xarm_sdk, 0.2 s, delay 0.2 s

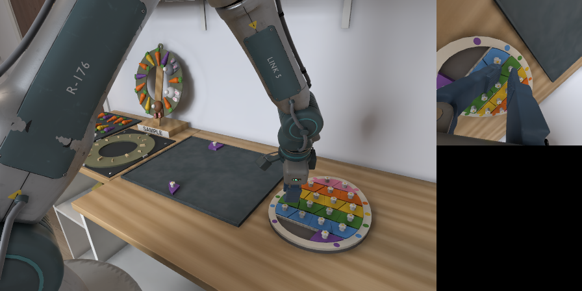R 520 277 68, 13 34 -93, 33 87 37, 17. Base. Camera 226 -283 496, 19 88 -43, 97 -24 -7
arm.set_servo_cartesian([520.1, 277.1, 67.8, 158.3, 0.0, 158.9])
arm.set_gripper_position(157)
base.move(0.0, 0.0, 0.0)

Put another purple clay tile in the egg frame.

arm.set_servo_cartesian([495.8, 395.0, 68.5, 158.3, -0.1, 159.4])
base.move(0.0, -0.1, 0.0)
